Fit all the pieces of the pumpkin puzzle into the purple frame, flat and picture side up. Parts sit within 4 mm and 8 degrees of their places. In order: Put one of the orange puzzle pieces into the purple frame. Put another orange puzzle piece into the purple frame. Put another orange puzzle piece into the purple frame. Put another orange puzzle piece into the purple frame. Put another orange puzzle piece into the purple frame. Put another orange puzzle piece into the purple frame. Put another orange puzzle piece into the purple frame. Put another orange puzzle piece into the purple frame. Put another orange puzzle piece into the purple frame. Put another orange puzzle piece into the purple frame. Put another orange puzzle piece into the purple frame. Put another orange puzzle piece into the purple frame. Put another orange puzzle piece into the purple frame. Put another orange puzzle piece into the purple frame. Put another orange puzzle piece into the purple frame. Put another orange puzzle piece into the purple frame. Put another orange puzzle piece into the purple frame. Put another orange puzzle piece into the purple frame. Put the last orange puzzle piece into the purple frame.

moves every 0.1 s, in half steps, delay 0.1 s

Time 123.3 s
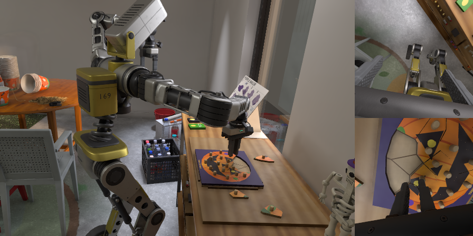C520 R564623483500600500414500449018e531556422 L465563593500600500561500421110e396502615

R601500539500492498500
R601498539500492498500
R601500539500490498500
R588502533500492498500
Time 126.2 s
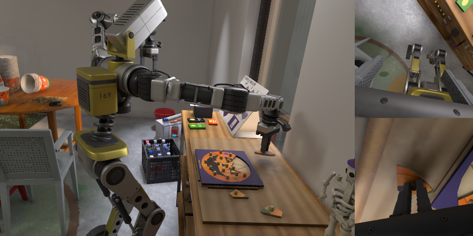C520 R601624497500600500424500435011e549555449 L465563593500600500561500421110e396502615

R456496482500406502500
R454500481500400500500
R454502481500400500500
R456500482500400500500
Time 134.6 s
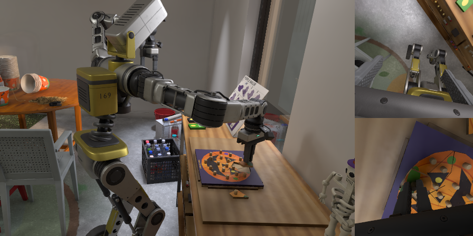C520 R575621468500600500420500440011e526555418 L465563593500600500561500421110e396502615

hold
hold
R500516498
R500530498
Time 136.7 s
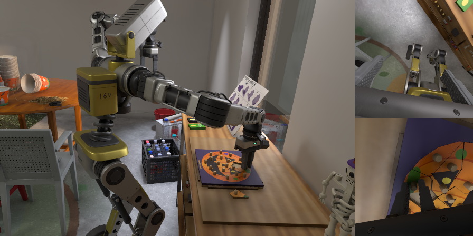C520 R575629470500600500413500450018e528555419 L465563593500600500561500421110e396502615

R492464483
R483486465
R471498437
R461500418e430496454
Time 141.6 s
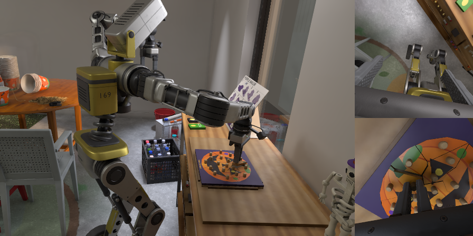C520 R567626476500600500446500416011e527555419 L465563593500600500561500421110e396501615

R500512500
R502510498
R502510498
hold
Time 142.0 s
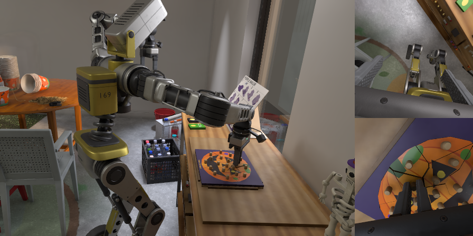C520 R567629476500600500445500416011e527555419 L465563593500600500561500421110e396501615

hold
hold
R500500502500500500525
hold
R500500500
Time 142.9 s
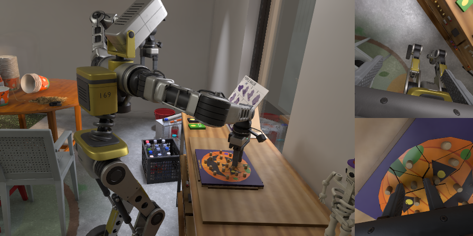C520 R567628476500600500446500416036e527555419 L465563593500600500561500421110e396501615

R501450494
R502444488
R503424482
R503408480
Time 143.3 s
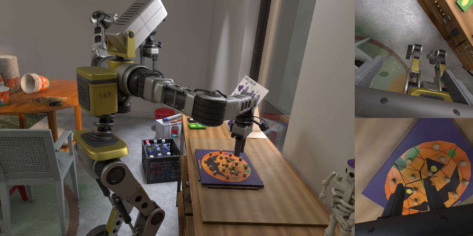C520 R568615474500600500445500416036e525554417 L465563593500600500561500421110e396501615

R501404480e489502490
R503416482e497504495
R502438486e500502498
R501462492e502498500
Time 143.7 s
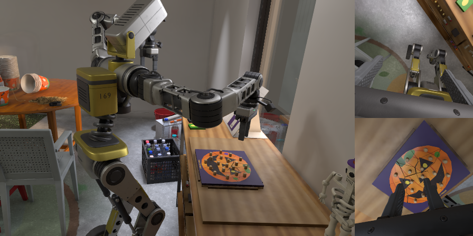C520 R568596470500600500446500416036e523554416 L465563593500600500561500420110e396502615

R501486496e502500500
hold
hold
hold
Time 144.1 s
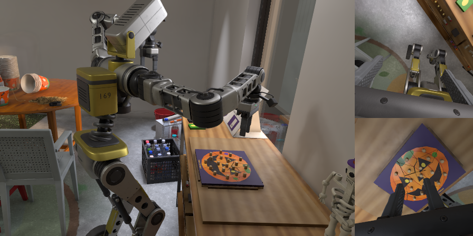C520 R568593470500600500446500416036e523554416 L465563593500600500561500421110e396502615

hold
hold
hold
hold
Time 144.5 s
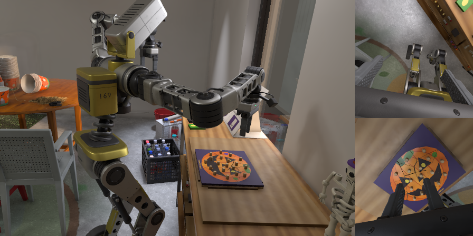C520 R568593470500600500446500416036e523554416 L465563593500600500561500421110e396502615

hold
hold
hold
hold
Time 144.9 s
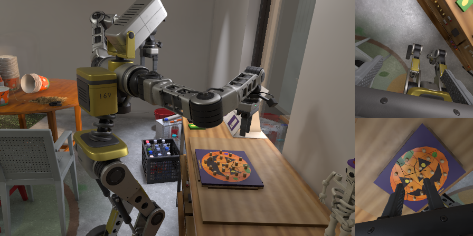C520 R568593470500600500446500416036e523554416 L465563593500600500561500421110e396502615

done
